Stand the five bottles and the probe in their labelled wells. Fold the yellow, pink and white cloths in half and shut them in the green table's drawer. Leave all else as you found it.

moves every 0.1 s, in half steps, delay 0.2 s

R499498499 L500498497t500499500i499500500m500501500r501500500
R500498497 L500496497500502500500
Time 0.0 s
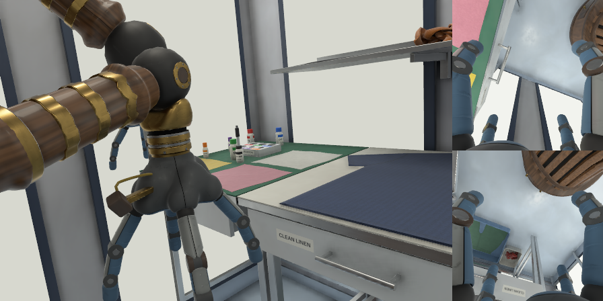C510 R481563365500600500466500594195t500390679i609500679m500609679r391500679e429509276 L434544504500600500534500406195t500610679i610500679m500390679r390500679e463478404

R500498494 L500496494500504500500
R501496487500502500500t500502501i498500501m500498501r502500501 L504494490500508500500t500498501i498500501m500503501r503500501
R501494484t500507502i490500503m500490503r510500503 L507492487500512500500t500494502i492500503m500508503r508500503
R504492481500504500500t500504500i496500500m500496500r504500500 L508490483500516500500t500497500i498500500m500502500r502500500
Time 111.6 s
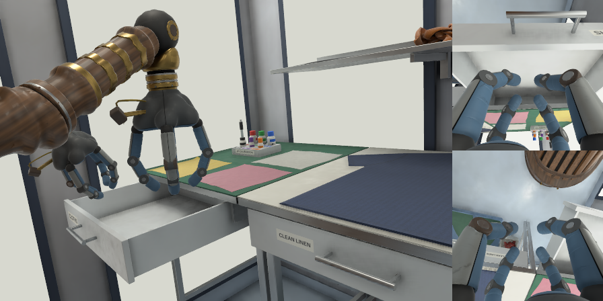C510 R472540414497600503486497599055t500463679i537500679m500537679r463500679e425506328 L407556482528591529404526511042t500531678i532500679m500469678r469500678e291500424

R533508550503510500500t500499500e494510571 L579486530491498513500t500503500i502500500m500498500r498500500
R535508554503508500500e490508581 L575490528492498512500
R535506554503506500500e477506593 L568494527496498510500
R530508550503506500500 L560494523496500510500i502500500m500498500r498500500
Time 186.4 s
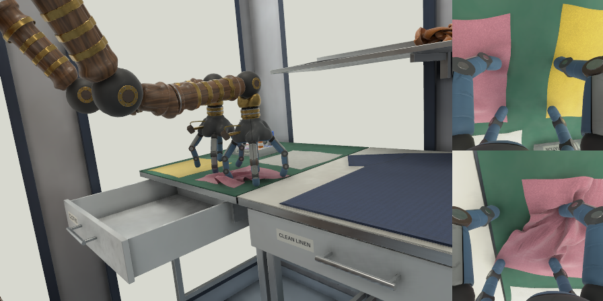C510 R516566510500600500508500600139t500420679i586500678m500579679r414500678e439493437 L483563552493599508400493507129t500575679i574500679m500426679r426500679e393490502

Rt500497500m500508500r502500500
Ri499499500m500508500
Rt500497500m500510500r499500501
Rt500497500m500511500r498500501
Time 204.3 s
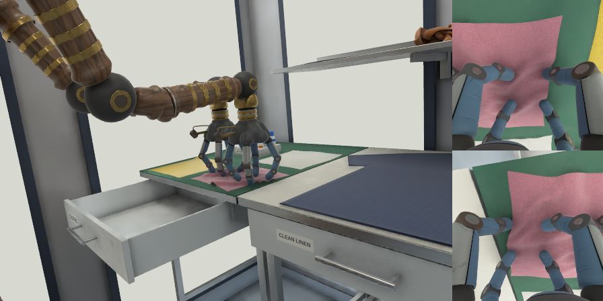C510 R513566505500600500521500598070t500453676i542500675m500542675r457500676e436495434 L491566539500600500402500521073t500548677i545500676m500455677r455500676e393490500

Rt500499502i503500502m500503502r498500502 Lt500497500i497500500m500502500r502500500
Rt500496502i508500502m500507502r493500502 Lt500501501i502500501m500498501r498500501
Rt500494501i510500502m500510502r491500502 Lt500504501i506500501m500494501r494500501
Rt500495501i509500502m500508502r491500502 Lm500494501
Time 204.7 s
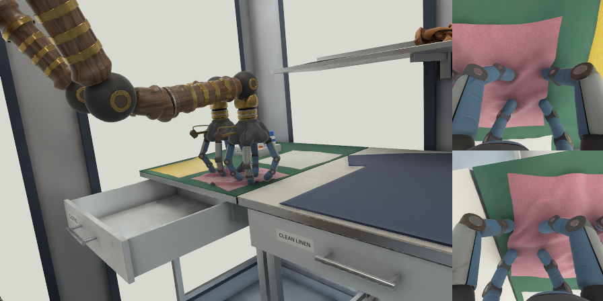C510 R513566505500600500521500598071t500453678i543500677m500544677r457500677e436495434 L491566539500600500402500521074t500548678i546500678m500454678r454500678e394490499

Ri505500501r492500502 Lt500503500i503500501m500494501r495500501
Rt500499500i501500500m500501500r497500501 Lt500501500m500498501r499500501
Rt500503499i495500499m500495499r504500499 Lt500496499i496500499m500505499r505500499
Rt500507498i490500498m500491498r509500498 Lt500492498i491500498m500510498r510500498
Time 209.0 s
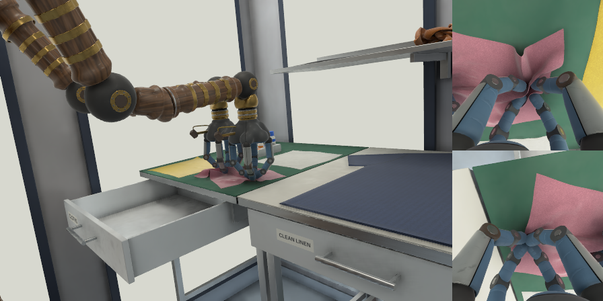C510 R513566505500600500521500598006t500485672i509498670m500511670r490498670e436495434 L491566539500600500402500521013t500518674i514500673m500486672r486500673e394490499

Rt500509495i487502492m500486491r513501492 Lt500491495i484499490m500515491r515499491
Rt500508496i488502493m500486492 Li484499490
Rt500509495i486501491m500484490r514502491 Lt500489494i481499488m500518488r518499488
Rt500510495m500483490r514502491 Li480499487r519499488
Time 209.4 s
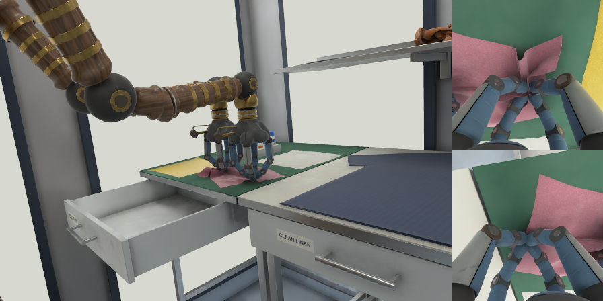C510 R513566505500600500521500598004t500486672i508499670m500510671r492498670e436495434 L491566539500600500402500521008t500515673i513501673m500488673r487501673e394490500

Rt500510494i485501490m500483489 Lt500488494m501519488
Rt500511494m500482489r515502490 Lt500488493r519499487
Ri484501490m500482488 Li479499486r520499487
Lm500520487
Rt500511493m500481487r516502489 Lt500488493
Rt500512493i483501489
hold
Lt500487492
Ri483501488m500480487r517502489
Rt500512492
hold
Rt500513492
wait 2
R499498499 L497496500
R499494499i482501488m500479486 L497494500
R499490499r517502488 L499490499
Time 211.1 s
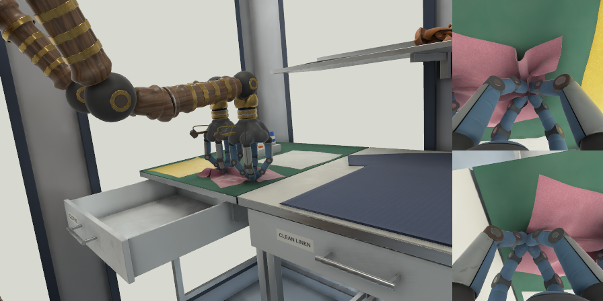C510 R513566505500600500521500598004t500487674i507499672m500510673r492498672e436495434 L490566539500600500402500521007t500514674i513501673m500488673r487500673e393490500

R497488500 L499488499
R497484500i482501487r518502488 L499484499
R499482499 L499482499
R499480499 L499480499
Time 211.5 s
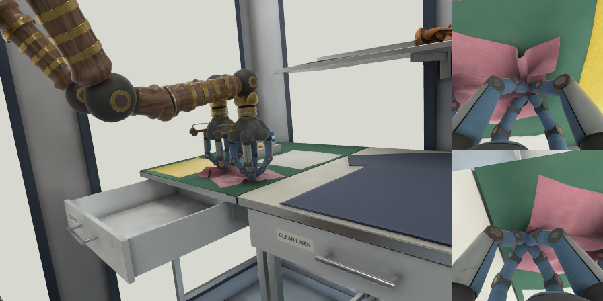C510 R513564505500600500521500598004t500487674i508499672m499510673r492498672e436495434 L491564539500600500402500521007t500514674i513501673m500488673r488500673e393490499

R499482499t500514491 L499482499
R499484499 L499484499
R499486499t500497505i507501507m500505506r493502507 L499486499
R499488499 L499488499
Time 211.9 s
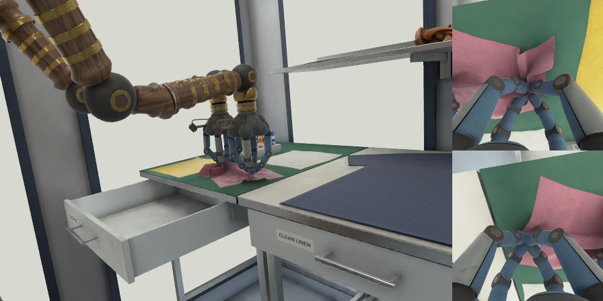C510 R513560505500600500521500598004t500487674i508499672m500510673r492498672e436495434 L491560539500600500402500521007t500514674i513501673m500488673r488500673e393490499

R499492499t500500503i504501505m500502504r496501505 L497492500
Rt500505500i498501501m500496500r502500501
Rt500506500i495500500m500495500r504500500
Rt500506500i495500500m500495500r505500500
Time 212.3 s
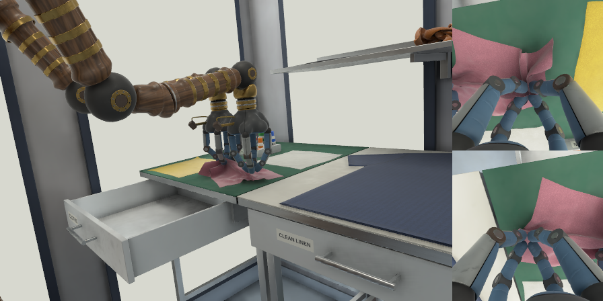C510 R513559505500600500521500598008t500486679i513500679m500514679r487500679e436495434 L490559539500600500402500521007t500514674i512501673m499488673r488500673e393490500

Rt500506499i494500499m500494499r506500499 L499498499
Ri495500498
Rt500507497i492500496m500491496r508500496
Rt500507496i491500495
R499496499t500505497i494499496m500493496r506500496 L497496500499500499500
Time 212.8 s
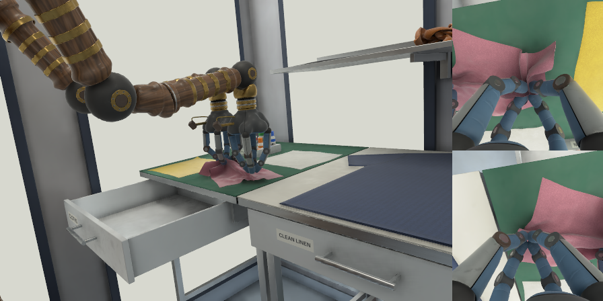C510 R513559505500600500521500598003t500489681i511501680m500512681r489500680e436495435 L490559539500600500402500521007t500514674i512501673m499488673r488500673e393490500

Rt500503498i496499498m500496497r504500498 L497494500
R499496499t500496499i504499499m500503498r497500499 L497492500499500499500
R499496499t500500499i499500499m500499499r501500499 L499492499499500499500
R499496499t500496499i504500499m500504499r496500499 L499494499499500499500
R499496499t500499499i501500499m500500499r499500499 L497494500499500499500
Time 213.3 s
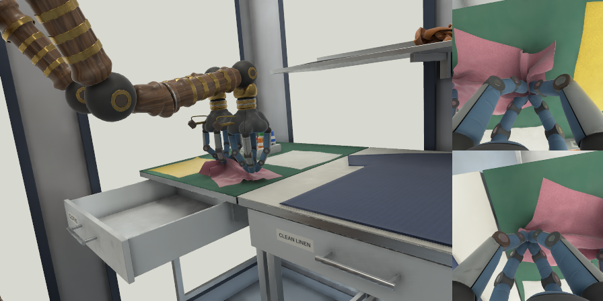C510 R513558505500600500521500598006t500487680i513500680m500513680r487500680e436495435 L490558539501600499402501521007t500514674i512501673m499488673r488500673e393490500

R500496497t500494499i506500499m500506499r494500499 L497492500499500499500
R500496497t500499500i502500500m500502500r498500500 L497492500497500497500
R499496499t500494500i507500500m500507500r493500500 L497492500
R499496499t500498500i503500500m500503500r497500500 L497494500499500499500
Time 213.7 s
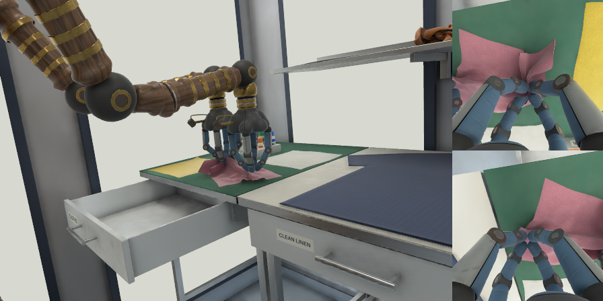C510 R513558505500600500521500598013t500483679i516500678m500516678r484500678e436495435 L490557539502600498402502521007t500514674i512501673m499488673r488500673e392491500

R499494499t500493500i508500500m500508500r492500500 L499494499499500499500
Rt500498500i503500500m500503500r497500500 L497494497499500499500
R499496499t500493500i507500500m500507500r493500500 L497492497499500499500
R499496499t500497500i503500501m500502501r498500501 L497492500497500497500
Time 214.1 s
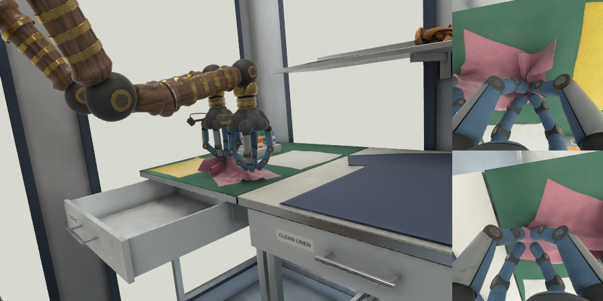C510 R513557505500600500521500598024t500478679i522500678m500522678r478500678e436495435 L490555539503600496402504521007t500514674i512501673m499488673r488500673e392491500

R499496499t500493500i507500501m500507501r493500501 L499492501
R499496499t500498500i503500500m500503500r497500500 L497494500499500499500
R499496499t500493500i507500500m500507500r493500500 L499492499499500499500
R500496497t500498500i502500500m500502500r498500500 L499492499499500499500
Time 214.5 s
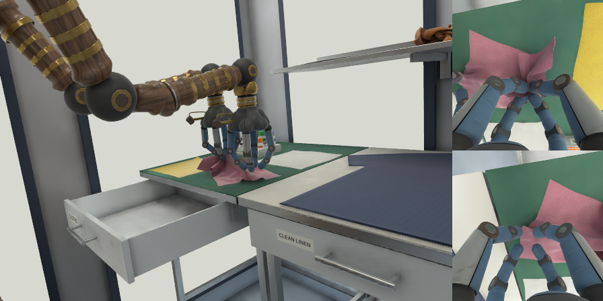C510 R513557505500600500521500598036t500472679i527500679m500527679r473500679e436495435 L490554540505600495402506521007t500514674i512501673m499488673r488500673e392491500

R500496497t500494500i507500500m500507500r493500500 L499492499499500499500
R499496499t500498500i503500500m500502500r498500500 L499494499497500497500
R499496499t500493500i507500500m500507500r493500500 L499494499
R499494499t500498500i502500500m500502500r498500500 L497492500499500499500
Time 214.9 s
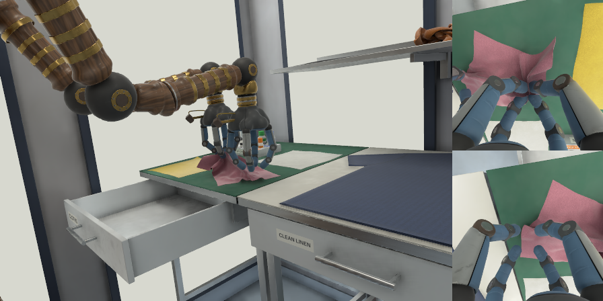C510 R513556505500600500521500598047t500467679i533500679m500533679r467500679e436495435 L490553539506600494402507521007t500514674i512501673m499488673r488500673e391491500

Rt500494500i507500500m500507500r493500500 L497492500499500499500
R499496499t500498500i502500500m500503500r497500500 L497492500499500499500
R499496499t500493500i507500500m500507500r493500500 L499492499499500499500
Rt500498500i502500500m500502500r498500500 L499492499497500497500
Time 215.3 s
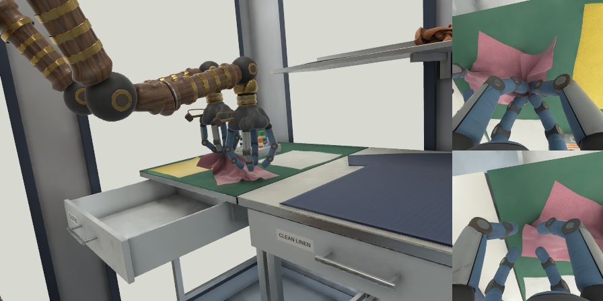C510 R513556505500600500521500598057t500461679i538500679m500538679r462500679e436495435 L490552540507599492403508521007t500514674i512501673m499488673r488500673e391491500

R500496497t500494500i507500500m500507500r493500500 L499494499
R500494497t500498500i503500500m500503500r497500500 L497494500499500499500
Rt500494500i506500500m500506500r494500500 L499494499499500499500
R499496499t500498500i502500500m500502500r498500500 L497494497499500499500
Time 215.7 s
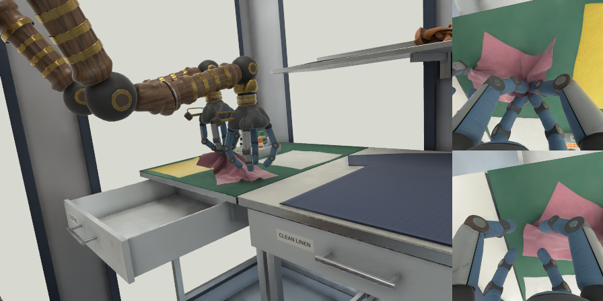C510 R514555505500600500521500598069t500456679i544500679m500544679r456500679e436495435 L490551540508599491403510521007t500514674i512501673m499488673r488500673e391491501

Rt500496500i504500500m500504500r496500500 L497494500m500521486
hold
hold
hold
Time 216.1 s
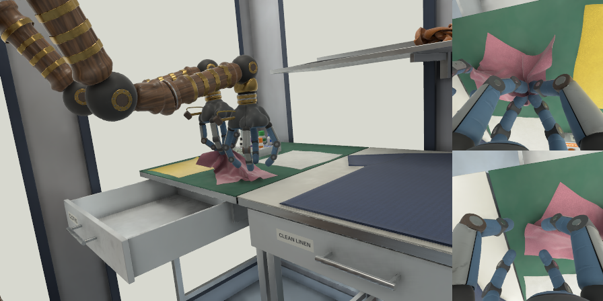C510 R514555505500600500521500598077t500451679i548500679m500548679r452500679e436495435 L490550540509599490403511520007t500514674i512501673m500488673r488501673e391492501

hold
hold
hold
R496500502 L499498499499500499500
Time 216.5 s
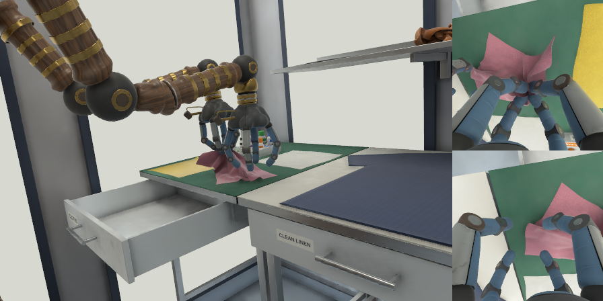C510 R514555505500600500521500598080t500450679i549500679m500549679r451500679e436495435 L490550540509599490403511520007t500514674i512501673m500488673r488501673e391492501

R493502505t500501500
R489504506503502500500 L499498499497500497500
R485508510i499500500m500499500r501500500 L497496497
R481510512503502503500 L496496499497500497500
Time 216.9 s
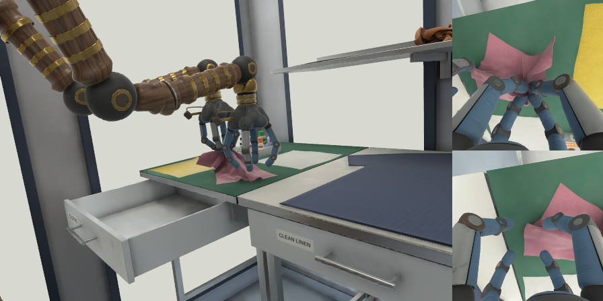C510 R513555506500600501522499598079t500451679i549500679m500549679r451500679e436495435 L490550540510599488403512520007t500514674i512501673m500488673r488501673e390492501

R478512515503502503500 L497496500496500496500
R481514515503504503500t500501500i499500500r501500500 L499498501496500496500
R482514513503502503500 L499498499496500496500r520499486
R488512508503502503500
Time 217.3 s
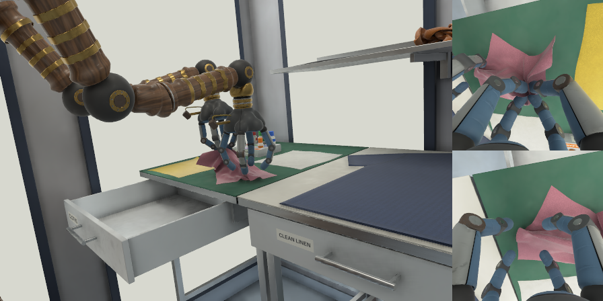C510 R509558509498600502524498597078t500451679i548500679m500549679r451500679e435495435 L490549540512598486403515520007t500514674i512501673m500488673r488501673e390492501

R492512503 L499498499499500499500
R494514500
R497514500
R497512500
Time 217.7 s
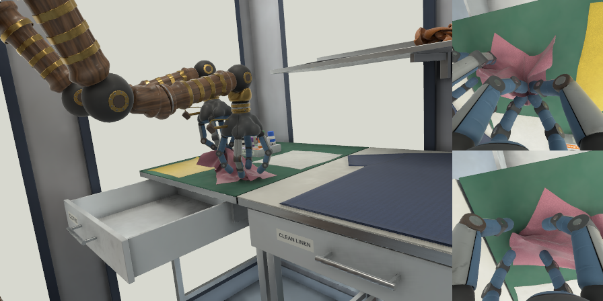C510 R507562511497600504525497597077t500452679i548500679m500549679r452500679e434495435 L490549540513598484403516520007t500514674i512501673m500488673r488501673e389492501

R499510499
R499510499
R499510499
R499506499
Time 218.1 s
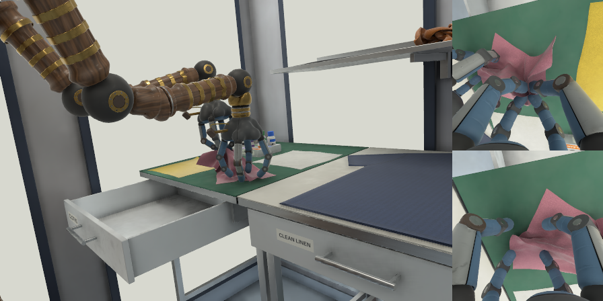C510 R507565511497600504525497597077t500452679i548500679m500549679r452500679e434495435 L490549540513598484403516520007t500514674i512501673m500488673r488501673e389492501

R499504499
hold
hold
Rt500502500i498500500m500497500r502500500
Rt500503499i495500499m500495499r504500499
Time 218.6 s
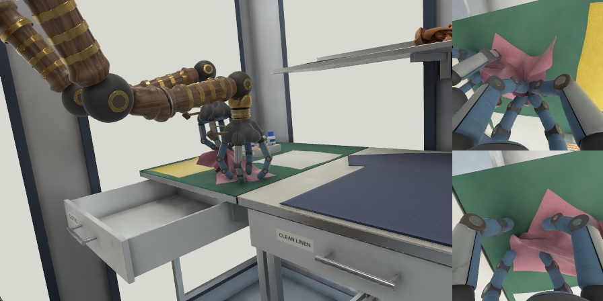C510 R507566511497600504525497597076t500453679i548500679m500548679r452500678e434495434 L490549540513598484403516520007t500514674i512501673m500488673r488501673e389492501

Rt500502500i498500500m500498500r501500500
Rt500503499i496500499m500495499r505500499
Rt500507498i491500497m500490497r510500497
Rt500501501i499500501m500499501r503500501
Rt500502500i496500499m500496499r503500500
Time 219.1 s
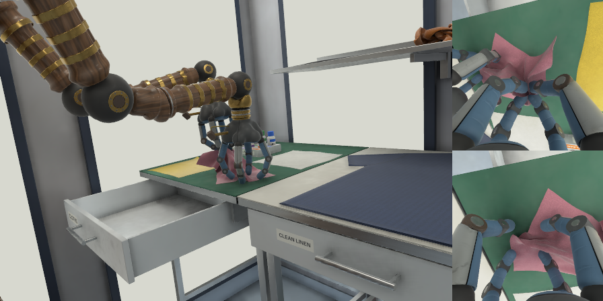C510 R507566511497600504525497597064t500457678i542500677m500541678r457500677e434495434 L490549540513598484403516520007t500514674i512501673m500488673r488501673e389492501

Rt500497502i504500502m500504502r497500502
Rt500498501r496500502
Rt500500501i500500501m501500500r499500500
Rt500504499i493500498m500493498r505500499
Rt500509497i487500496m500487496r511500497
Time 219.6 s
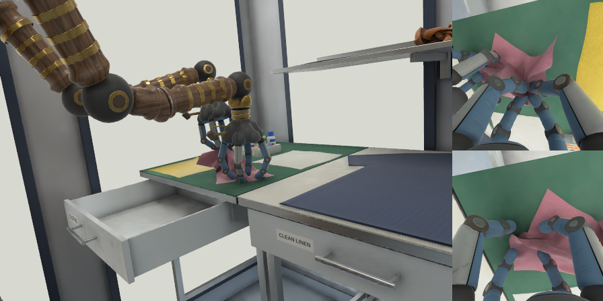C510 R507566511497600504525497597065t500457679i543500679m500542679r459500678e434495434 L490549540513598484403516520007t500514674i512501673m500488673r488501673e389492501

Rt500514495i481500493m500481493r518500494
hold
Rt500494503i510500504m500510504r491500504
Rt500492504i513500506m500513506r488500506
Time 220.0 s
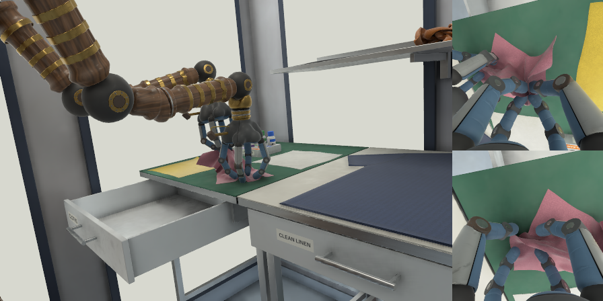C510 R507566511497600504525497597038t500469675i527500674m500527673r472500674e435495434 L490549540513598484403516520007t500514674i512501673m500488673r488501673e389492501

Rm500512505
Ri501500501m500502501r499500501
Rt500504499i493500498m500494498r505500498 L499498499
Rt500508497i487500495m500487495r511500496
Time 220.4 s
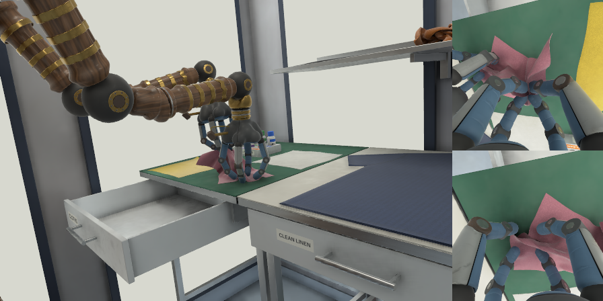C510 R507566511497600504525497597054t500463678i537500678m500537678r465500678e434495434 L490549540513598484403516520007t500514674i512501673m500488673r488501673e389492501

Rt500500501i500500501m500501500r500500501
Rt500502500i497500500m500498500r503500500
Rt500498502i505500503m500505504r495500503
Rt500502499i498500499m500499500r502500499
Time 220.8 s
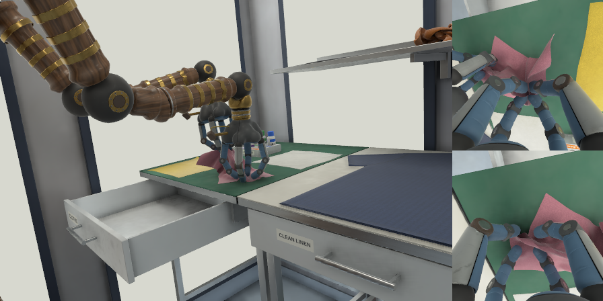C510 R507566511497600504525497597045t500466678i530500677m500531676r470500677e434495434 L490549540513598484403516520007t500514674i512501673m500488673r488501673e389492501

R499500499t500507498i491500497m500491497r509500497
Rt500509497i487500495m500488495r512500495
Rt500511495i484500493m500485493r516500493
Rt500509496i487500494m500487494r513500494
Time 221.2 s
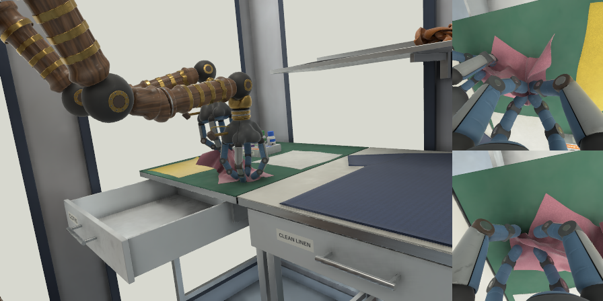C510 R507566511497600504525497597032t500473676i523500675m500525675r477500675e435495434 L490549540513598484403516520007t500514674i512501673m500488673r488501673e389492501

Rt500505498i493500497m500493497r507500497
Rt500504499i495500498m500495498r505500498
Rm500496499
Rt500504499i493500497m501493498r507500498
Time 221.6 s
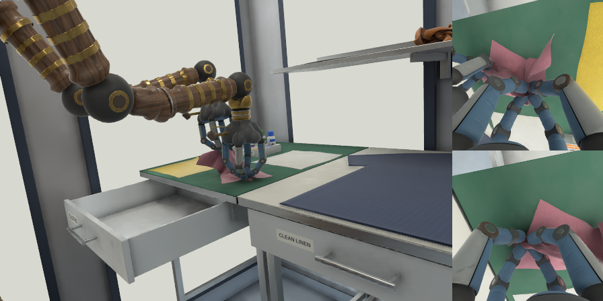C510 R507566511497600504525497597014t500482673i513500671m499515671r487500670e435495434 L490549540513598484403516520007t500514674i512501673m500488673r488501673e389492501

Rt500505498i491501496m501492496r507500497
Rm501492496
Rt500503499i494502497m502495498r505500498
Rt500501501i497502499m502497500r502500500
Rt500500501i498502500m502499500r500500501
Rt500499501i500501501m502501501r499500502
Rt500497502i502501502m501503502r496500503
Rt500496503i504501503m501504503r495500504
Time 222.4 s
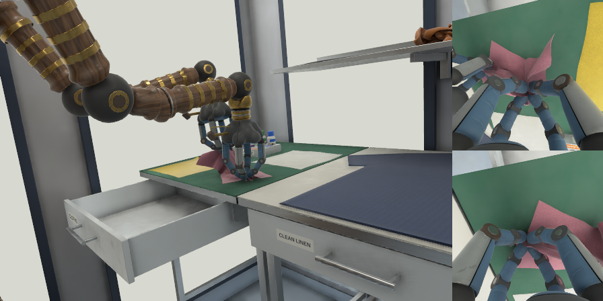C510 R507566511497600504525497597013t500482675i514499673m500515673r488500673e435495434 L490549540513598484403516520007t500514674i512501673m500488673r488501673e389492501

Rt500496503i505501503m500505503r494500503
Rm500505503r495500503
Rt500498501i503500502
Ri503500502m500503502r497500502
hold
